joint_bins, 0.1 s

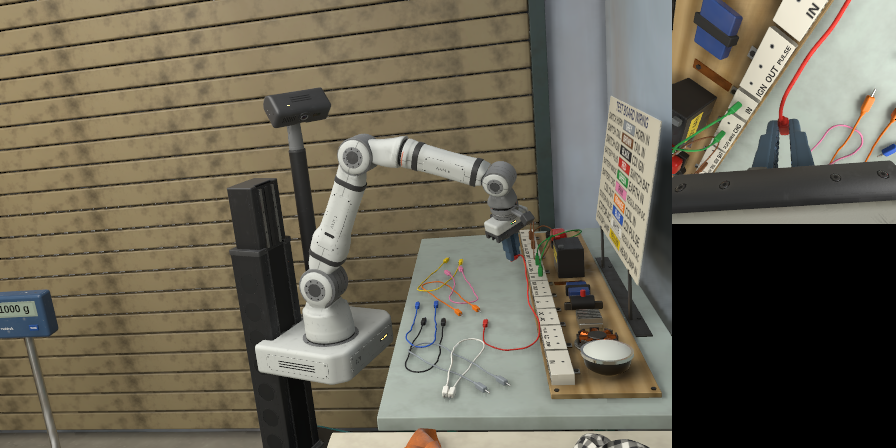R joints -6 18 90 18 71 29, 580 119 955, 0 30 -95, -49 -83 -26, 11. Torso joints 307. Base. Camera 1146 -1566 1534, -53 81 -25, 85 51 -12

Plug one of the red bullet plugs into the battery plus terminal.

117 121 136 120 110 124 0 128 128 128 128
